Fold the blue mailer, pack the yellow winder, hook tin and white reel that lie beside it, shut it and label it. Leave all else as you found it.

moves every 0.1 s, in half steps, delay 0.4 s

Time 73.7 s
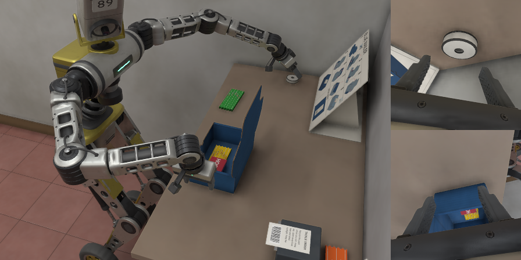C539 R497717461514593534407500538067e418675439 L608737649558579522465500594077e508673648

hold
hold
L500500500500500500468
hold
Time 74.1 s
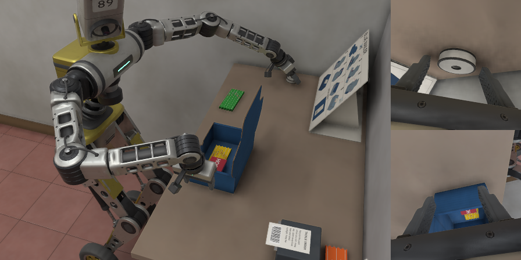C539 R497717461514593534407500538067e418675439 L608743649558579522465500594077e509675647

hold
hold
hold
hold
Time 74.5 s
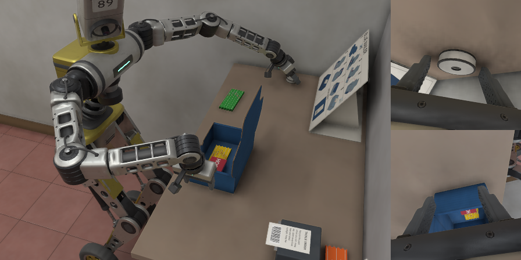C539 R497717461514593534407500538067e418675439 L608743649558579522465500594060e509675646

L500476500
L500450500
L499422498
L495406491
L478416467
L459440441
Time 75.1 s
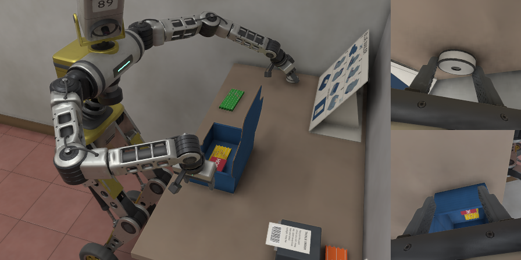C539 R497717461514593534407500538067e418675439 L608741649558579522465500594055e509674647

L448468424e484476521
L441490416e486480514
L439500413
L438502411
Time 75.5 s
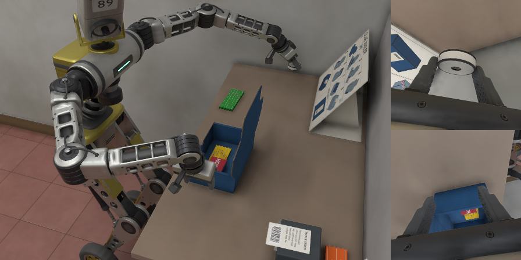C539 R497717461514593534407500538067e418675439 L606723646558579521465500594055e506667653

L439502410
L439502410
L439504410498496501500
L440502412498490501500e527484457
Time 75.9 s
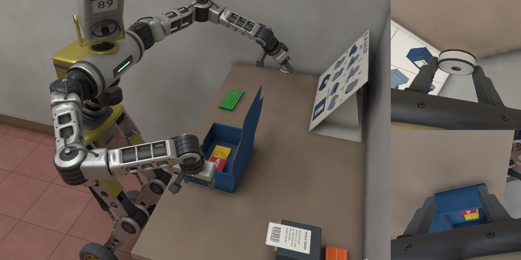C539 R497717461514593534407500538067e418675439 L593719629558578522465500594055e503663656

L442500413500482500500
L440500415500474500500
L439504413500472503500
L442502413501472502500
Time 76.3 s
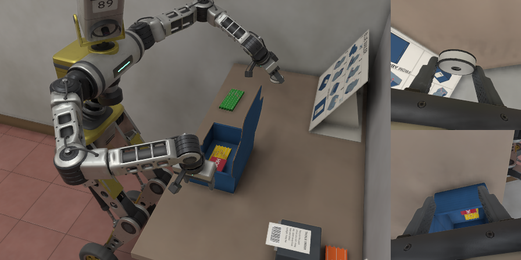C539 R497717461514593534407500538067e418675439 L581719611558578522465500594055e505662653

L442500413500472500500e528492405
L439500413500472500500
L439498413500472500500
L440500412498472501500e507504398
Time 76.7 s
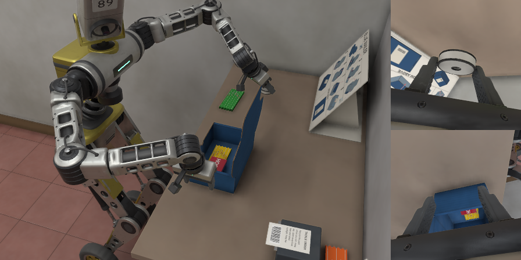C539 R497717461514593534407500538067e418675439 L566719590553579532449500586055e512659638

L440500412498472501500e496488392
L439500413500472500500e484474389
L440500415500472500500e475478388
L440500412500472500500e468490395
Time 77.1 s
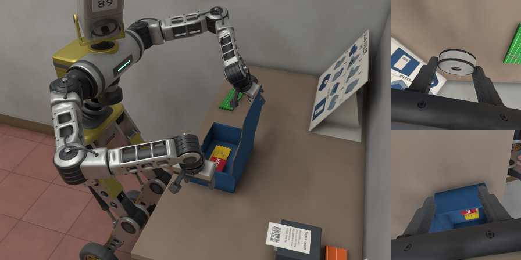C539 R497717461514593534407500538067e418675439 L552719571545579543431500573055e517659616

L440500412499474498500e461496395
L442502413499476498500e454504400
L448508424500482500500e457518416
L458514439498490501500e466524440
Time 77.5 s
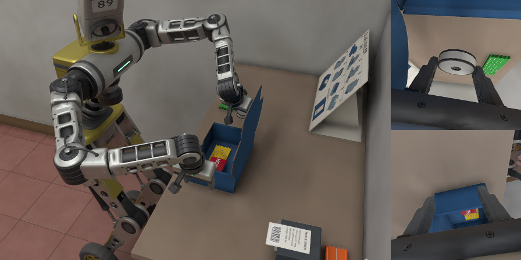C539 R497717461514593534407500538067e418675439 L541719554536579550419500558055e514655592

L471514459498494501500e475520461
L483508476
hold
hold
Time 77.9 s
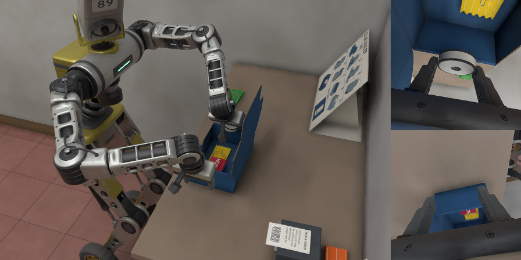C539 R497717461514593534407500538067e418675439 L526720533525578557408500540055e504657570

L500500500
hold
hold
hold
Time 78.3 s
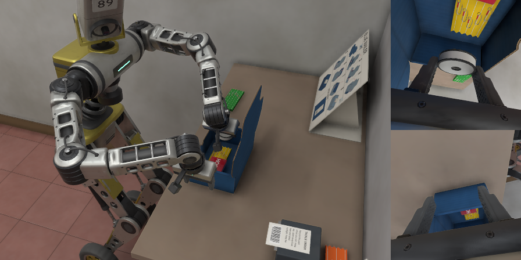C539 R497717461514593534407500538067e418675439 L521722526523579557407500537055e501660564

L502528499
L502558499
R502500499 L500568500
L500564500
L500548500
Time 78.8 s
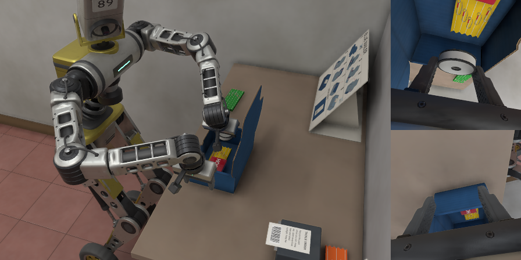C539 R497717461514593534407500538067e418675439 L522723526523579557407500538055e501660564

L499530498
L500516500
L500506500500500500510
L500500500500500500509
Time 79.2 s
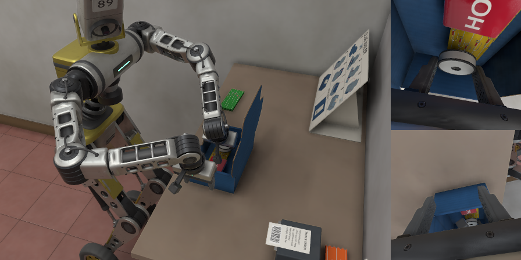C539 R497717461514593534407500538067e418675439 L522737526523579557407500537055e500668562

L500500500
hold
hold
hold
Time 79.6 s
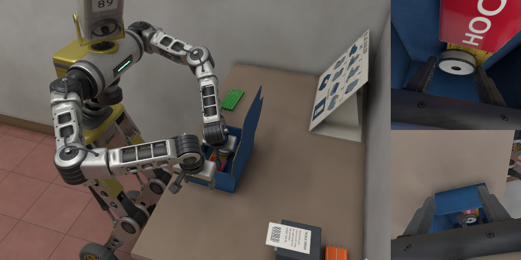C539 R497717461514593534407500538067e418675439 L522740526523579557407500538060e500671562

R500462500494500502500e498500501 L500472500e501476502
R500424500487498506500e524460507 L500442500e504456507
R501408502482498510500 L500416500490498503500e517440527
R507412502483500511473 L498402501481498508500e527430548
R526424507485500510500 L500396503476500512500e526428557
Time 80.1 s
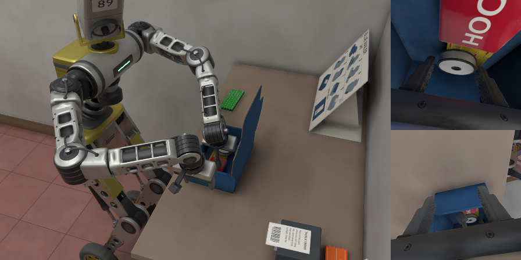C539 R497716460514593534407500538067e418675439 L521739526523579557407499538064e500671562

R549436512484500508500 L498396507476500512500e521432560
R566460518484500508500 L493400524478500511500e517428571
R579484521484498508500 L487408541478498511476e513424585
R585496521485498507500 L487422560476498512500e515440604
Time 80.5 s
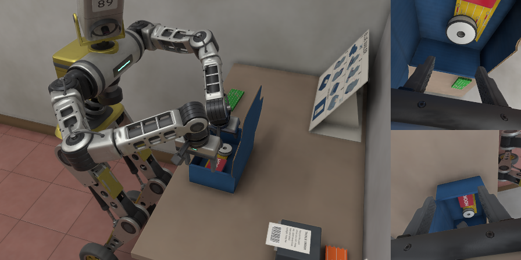C539 R499697461507597522407498537067e425665441 L521720526519585549407500537064e503659568

R579500521484500506500 L495434569476500512500e516460614
R550502513 L531452557479500512500
L572470531479498512500
R503504495 L597488508478498511500
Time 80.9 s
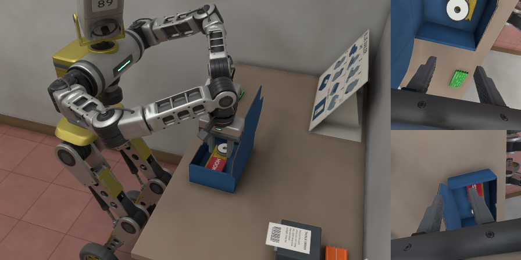C539 R514689465500599511407496537040e443657453 L520699533512594533407499537044e507642584

R502502499500500500500 L604498495478500511500
L597502493479500509500
L582502490482500507500e505520475
L558502491488500505500
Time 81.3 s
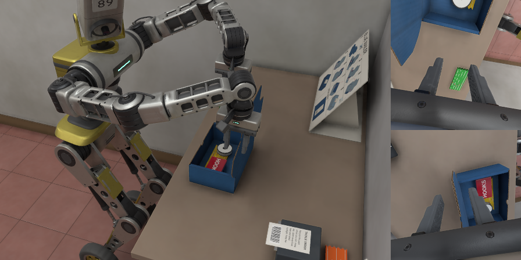C539 R523689467498600505407496537040e454654466 L530689543503599516407497537040e511639604

L535502495491500502500
L516502497
L504500499
hold
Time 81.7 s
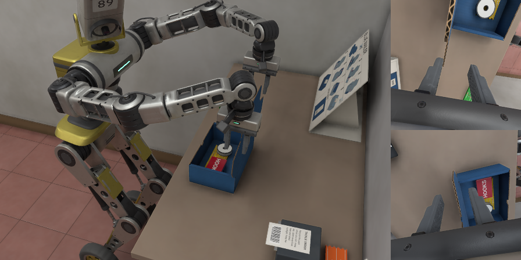C539 R523689467498600505407496537040e454654466 L549689541496600501407496537040e513645602

hold
hold
R498528501 L499528498
R498552501 L497552500
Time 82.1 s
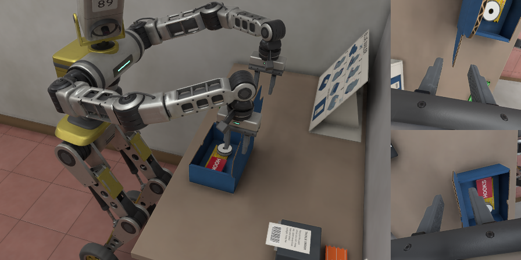C539 R523689467498600505407496537040e454654466 L552689541495600498407497537040e513646600

R499548498 L497550500
R498530501499500498460 L497530500500500500460
R498514501 L497512500
L500504500
hold
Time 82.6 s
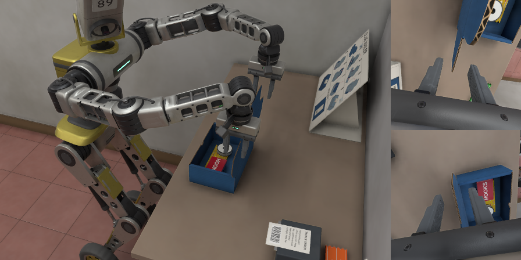C539 R523695467498600505407496537040e454657464 L552695540496600498407497537040e514649601

R498500501501502502500 L500502500500496500500
R493502504500518500500 L493502504500480500500
R486502509500538500500 L485504504502462499500e498488517
R480502514498556501500 L477504503503444500500e497486518
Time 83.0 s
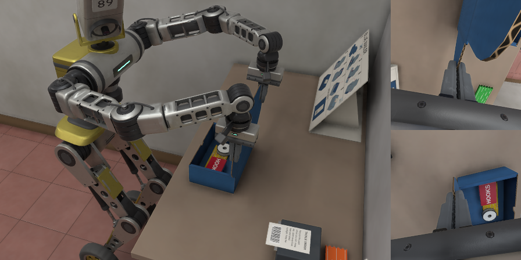C539 R522699467499600504407497537002e453659462 L552699540496600498407497537002e515651602

R480502519498568501500 L473504502503432500500e497486518
R481502524498574501500 L469504497503426500500e496486514
R482504528498578501500 L466504494502422499500e495484509
R484504531499578498500 L466504489500422497500e495484507
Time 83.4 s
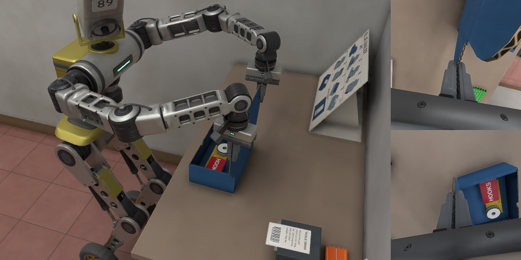C539 R521699468499600504414497550002e451659460 L550699541497600498403498523002e515649604

R485504533497578497500 L466506487499422496500e494482505
R488506536498578494500 L465508482496422495500e493480501
R491508536498578491500 L466508481494422492500e492480499
R494510534500570487500 L471510480492430491500e492480496
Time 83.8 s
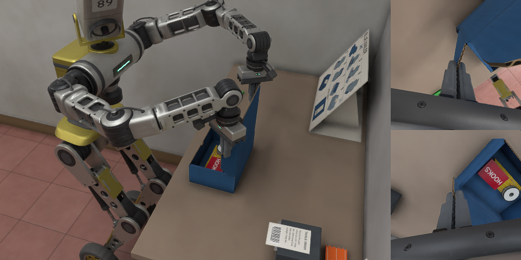C539 R516699473502600502453499588002e447660456 L543699541500600497405499469002e514646608

R496510529499560486500 L475512482491440489500
R496514527498544481500 L482514491487456485500
R496518524495528475500 L487520503487472477500
R493524524491514466500 L490526513486484470500
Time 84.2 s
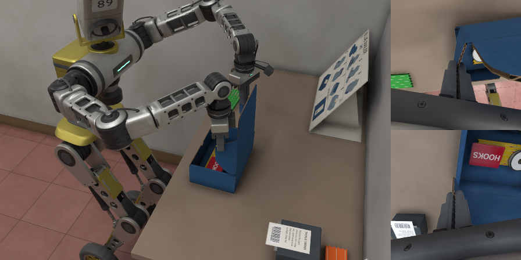C539 R513700480508600498510501600002e444659454 L536699538507600496438501421002e512641609

R488532520487504462500 L490534519484494461500
R484540518480496457500 L488542523484502456500
R484544516478494454500 L486548524486506452500
R487550513476494452500 L489552525487506449500
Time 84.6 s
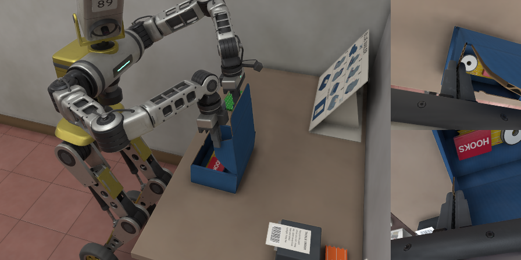C539 R512702486522597491543499590002e441660451 L531702536522597492468499405002e510637611

R492550512476494455500 L494554521486506452500
R496544508478494461500 L500548516489506458500e529562482
R501536507482496468500e511534507 L503540513489504465500e530576486
R504524507487498477500e516510510 L505528509494502477500e521562493
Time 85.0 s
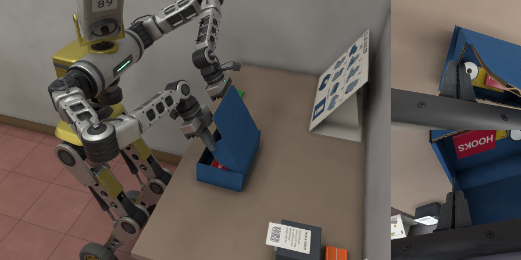C539 R509710491553582478542497591002e435665446 L529710540553582479467498406002e509636617

R503514503493498488500e515488509 L504518505497500487500e512540495
R503504500498498494500e509486505 L501508502498500494500e506520501
hold
R500500500500500500500
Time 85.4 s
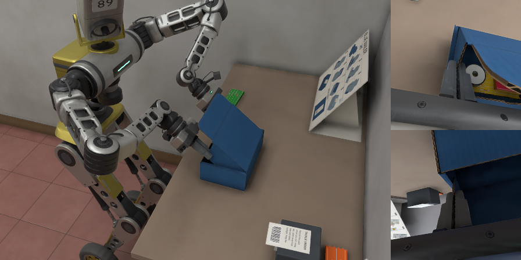C539 R507720493576557469537501593002e435674446 L528719544576557469462501408002e515647613

hold
L500502500500500500514
hold
hold
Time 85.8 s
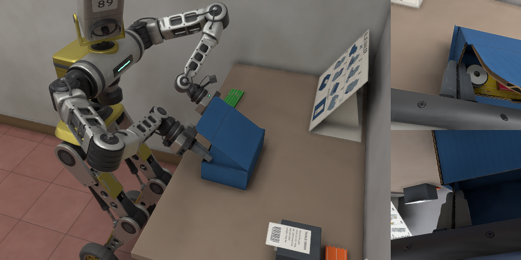C539 R508722493580551468536502593002e437673447 L528722545580551468462501408002e516653613

hold
L498496501
L481484505e502510512
L467470514506502501500e500504518
L484466537527520498500e488476561
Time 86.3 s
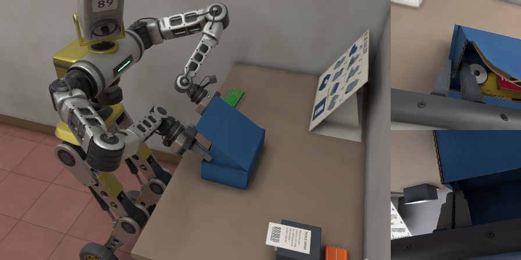C539 R508722493579552468536502593002e437673447 L528722545580551468462501408016e516653613

L511464551547542495500e473472615
L525450539557552494500e460462618
L528432516559554496500
L522420489561556496500
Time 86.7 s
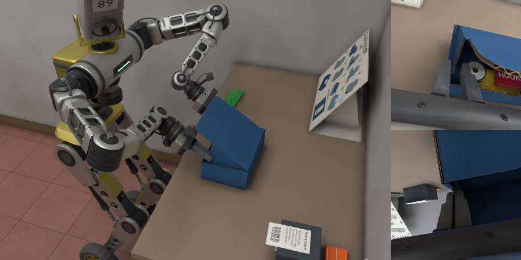C539 R508722493579552468536502593002e437673447 L525720546579552468462502408016e516654615

R502500499 L517418470565558494534
L501430448566558492500
L484448430566558495540
L469470424563556495522
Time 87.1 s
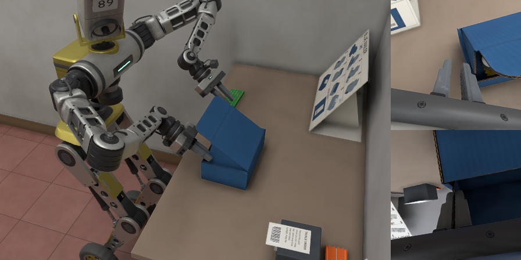C539 R508722493579552468536502593002e437673447 L528707554569563464433537435016e508644637

L460490426557552494500
L464508447537534498500
R500500500500500497514 L474518475514512499500e496492454
L485516494e496494483
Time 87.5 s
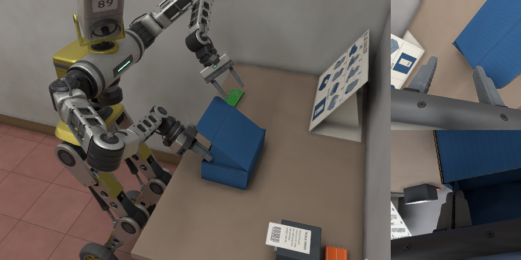C539 R508722493579552468536502593002e437673447 L529692543558576471419559493057e501626627

hold
R500500500500500500500
R498498501
R485486504
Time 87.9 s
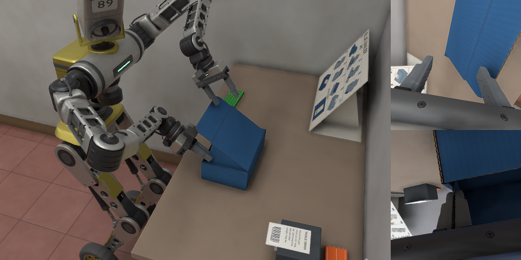C539 R508722493580551468536502593010e437673447 L521692532554582479424557530070e500621610

R468472508
R458458490503500503500
R461448465505500506500
R485436460509502521500
